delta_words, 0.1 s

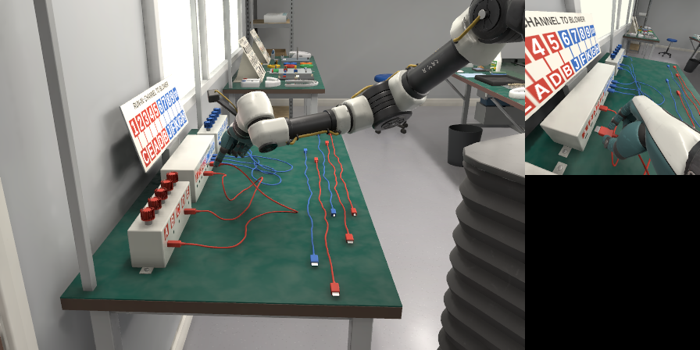R -120 393 1167, -51 86 7, 11 -1 99, 4, tips 16 33 124, 16 59 125, 7 45 63, -10 43 56, -22 42 51. Base. Camera 507, 0 35 94, 100 1 0

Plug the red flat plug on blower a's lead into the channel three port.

R down 2 away 4 tipaway 0 close 4t501510497i501491497m500500500r500500500l500500500 B483475500
